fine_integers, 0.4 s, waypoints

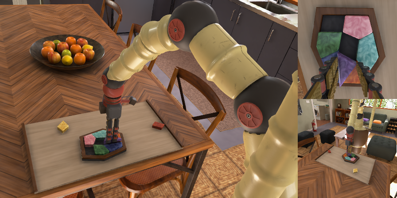R 617 245 74, 0 0 -100, 100 8 0, 36. Camera -160 404 842, 76 -29 -58, -27 -95 13
61664,24493,7433,21305,23076,33,3621

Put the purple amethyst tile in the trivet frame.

61804,24485,6871,21205,23166,11,3045
